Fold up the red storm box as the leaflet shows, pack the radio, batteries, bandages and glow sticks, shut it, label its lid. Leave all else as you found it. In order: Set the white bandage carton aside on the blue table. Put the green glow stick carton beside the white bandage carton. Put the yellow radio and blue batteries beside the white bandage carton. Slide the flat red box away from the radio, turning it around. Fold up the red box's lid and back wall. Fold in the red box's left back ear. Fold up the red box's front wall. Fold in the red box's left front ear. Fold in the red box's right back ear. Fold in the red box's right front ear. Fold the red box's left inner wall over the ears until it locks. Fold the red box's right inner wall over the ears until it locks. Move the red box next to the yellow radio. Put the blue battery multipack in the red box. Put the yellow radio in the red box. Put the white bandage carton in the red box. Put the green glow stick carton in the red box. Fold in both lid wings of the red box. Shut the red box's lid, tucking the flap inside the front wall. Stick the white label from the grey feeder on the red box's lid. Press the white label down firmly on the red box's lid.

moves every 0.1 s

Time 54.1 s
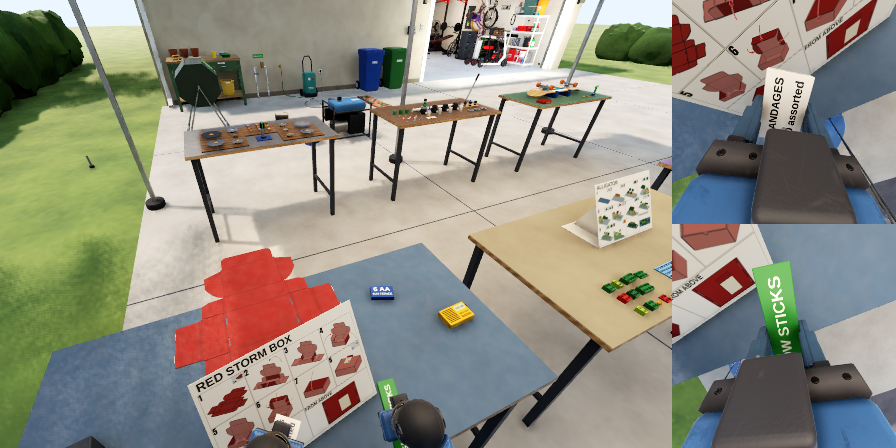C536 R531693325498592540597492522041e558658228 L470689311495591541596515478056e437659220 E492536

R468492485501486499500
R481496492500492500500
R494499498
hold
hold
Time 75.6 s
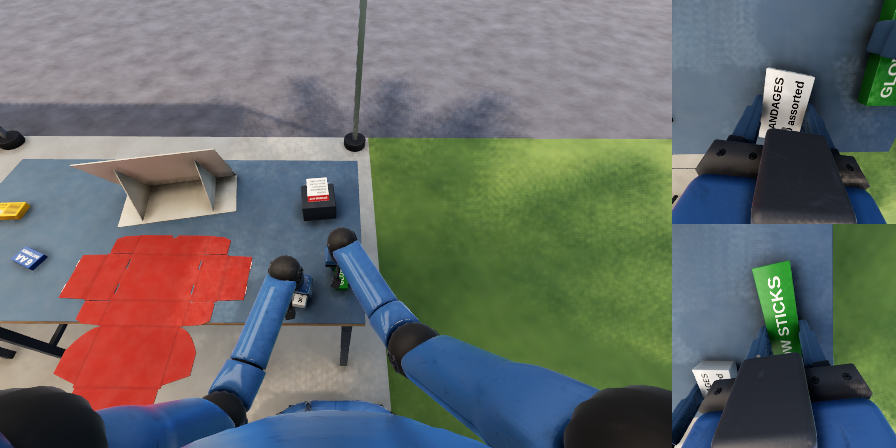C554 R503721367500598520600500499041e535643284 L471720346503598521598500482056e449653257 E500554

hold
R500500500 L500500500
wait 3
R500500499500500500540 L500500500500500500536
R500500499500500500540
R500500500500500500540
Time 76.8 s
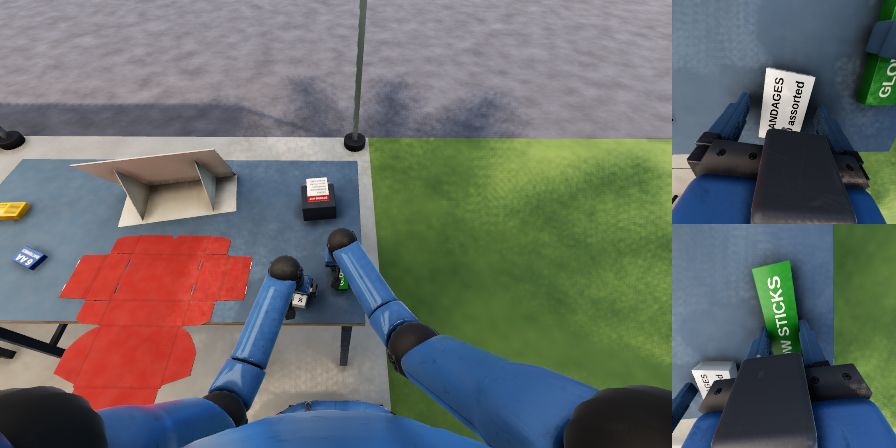C554 R503721367500598521600500499041e535643284 L471720346503598520598500482092e449653257 E500554

R500500500500500500540
R500500500500500500537
hold
hold
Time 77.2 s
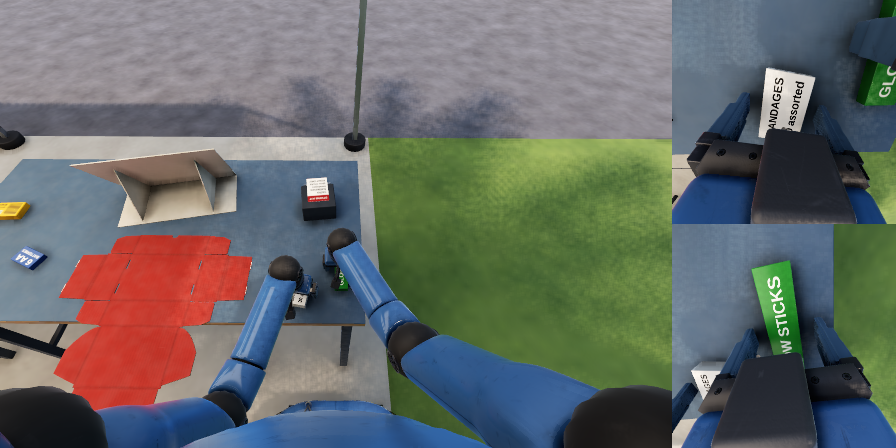C554 R503721367500598520600500499082e535643284 L471720346503598520598500482092e449653257 E500554

hold
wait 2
L500491499
L499474497
L495468498500502500500
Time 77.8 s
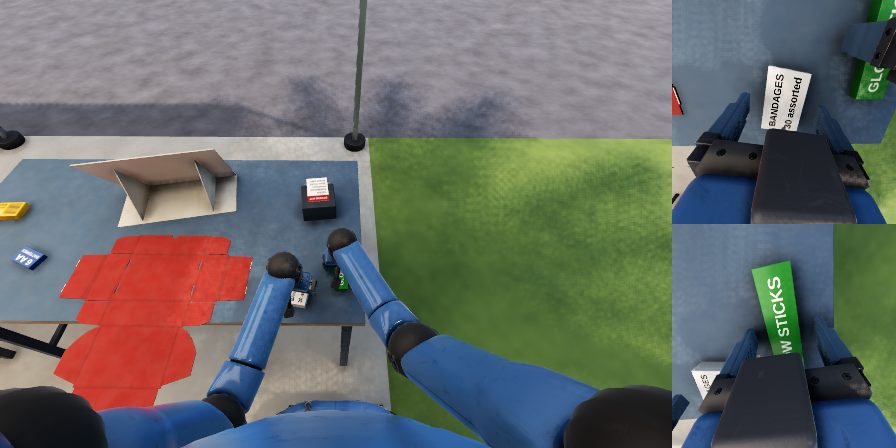C554 R503721367500598520600500499082e535643284 L470713345504598521598500482092e448654255 E500554

L490475502500506500500
R500491498 L483482509500510500500
R500476496 L476486517500515500500
R496469493500496500500 L472488521500518500500
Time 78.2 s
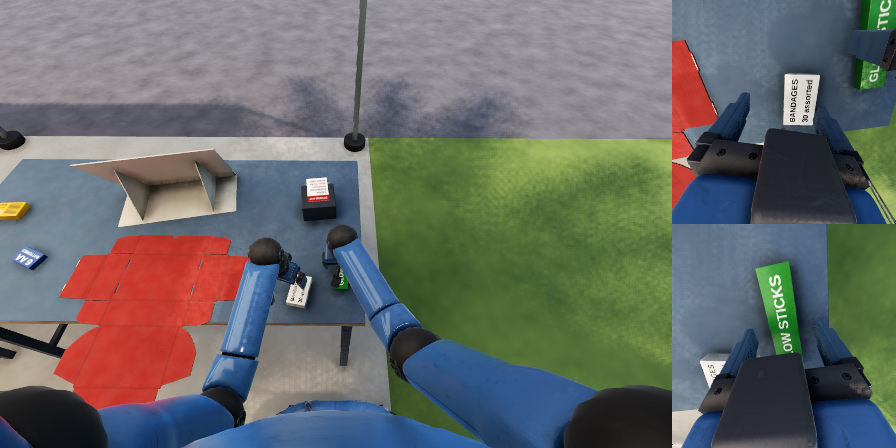C554 R503714366500598521600500500082e536645282 L462705350508598520593500464092e447653258 E500554

R490472489500489500500 L470488522500519500500
R485478487500484500500 L470488522500519500500
R483484486500483500500 L470487521500519500500
R483488487500482500500 L470487521500519501500
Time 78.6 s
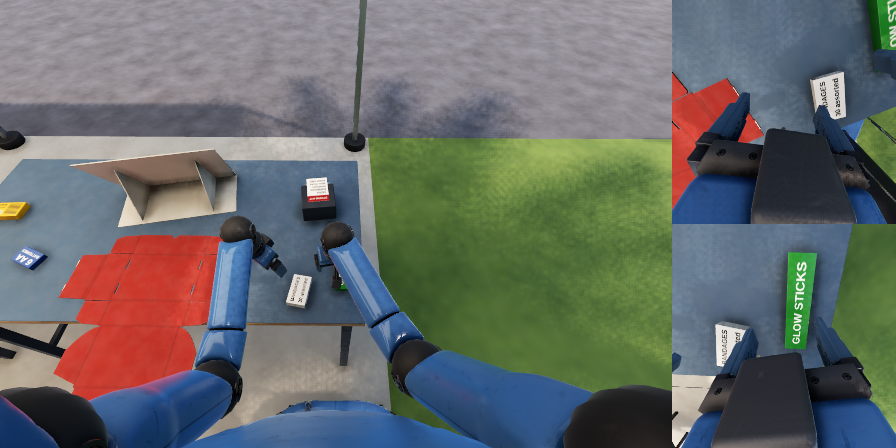C554 R497705360495598521597500524082e536647277 L448700360513598516579500438092e445651269 E500554

R483490488499482500500 L470488522500519501500
R483489488499482500500 L470488522500519500500
R482488488500482500500 L470488521500519500500
R483489488500482500500 L470488521500519501500
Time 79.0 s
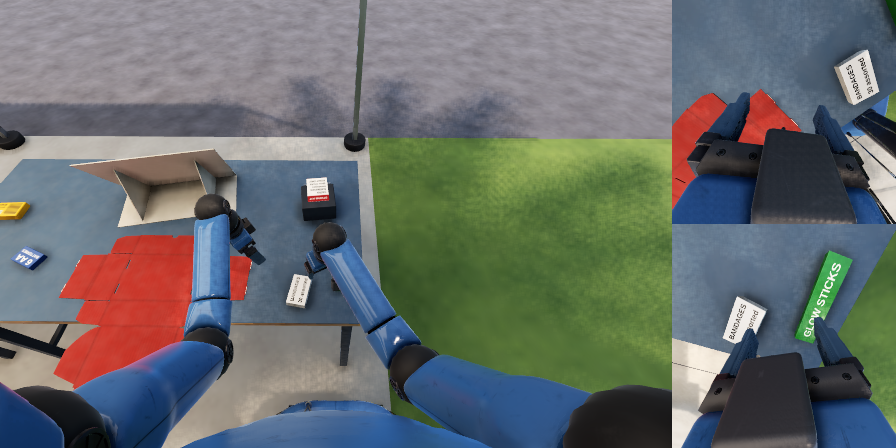C554 R489700355490598518587500550082e535647275 L435695369517598512558500418092e439646282 E500554

R483489488500482500500 L470487521500519501500
R483489487500482500500 L470487521500518500500
R483489487500483500500 L470487521500518500500
R483488487499483500500 L470487521501519500500
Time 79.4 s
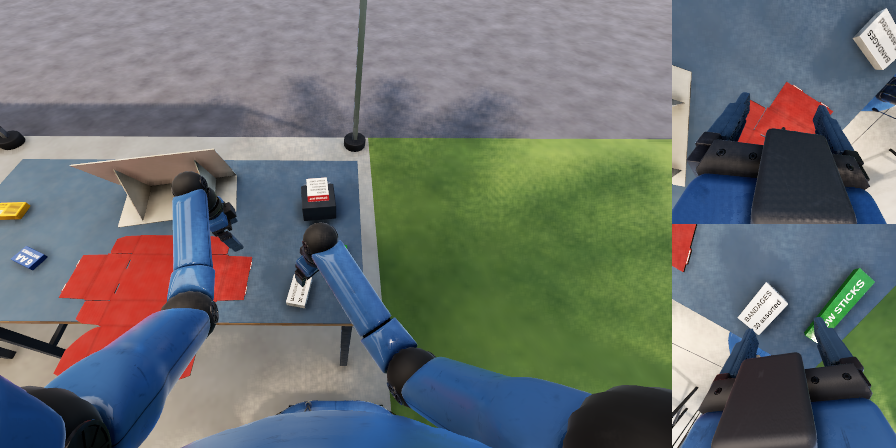C554 R481695349485598515570500571082e534647274 L421689379520598506532500405092e432637296 E500554

R483488488499482500500 L470487521501519500500
R483489488500482500500 L473489518500517501500
R483489487500482500500 L479491515500513501500
R484489487500483500500 L487494509500508500500
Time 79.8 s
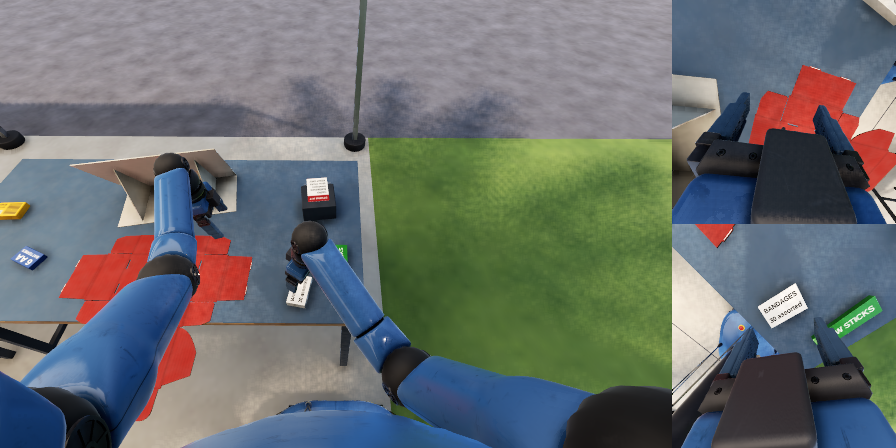C554 R474690343482598510548500588082e532647274 L411685386521598502509500400092e425624308 E500554

R484489488500483500500 L494497503
R488491491500487500500
R495496495
hold
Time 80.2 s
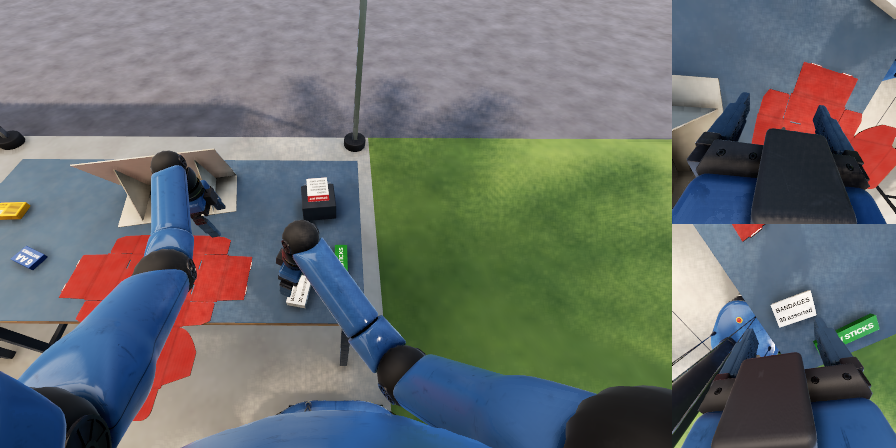C554 R470688340481598507534500594082e530646274 L410685386521598501508500400092e423622310 E500554

hold
hold
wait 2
B500502499
B499506499
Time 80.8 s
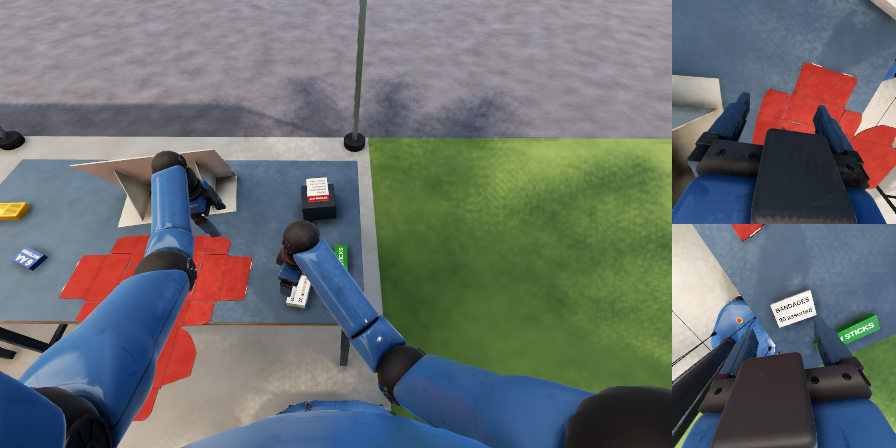C554 R470688340481598507535500594082e530646274 L410685386521598501508500400092e423622310 E500554

B499510500
B498513500
B498517500
B498521499
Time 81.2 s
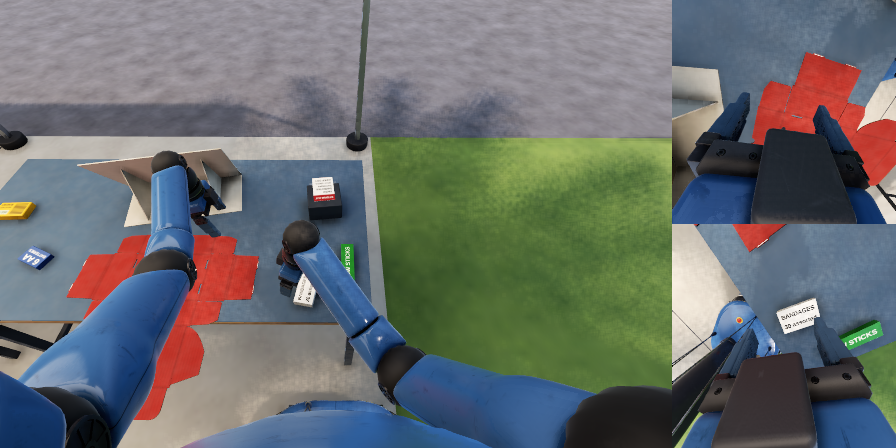C554 R470688340480598507535500594082e531646274 L410685386521598501508500400092e424623310 E500554

B497524499
B496527499
B496531499
R499499499 B496534499
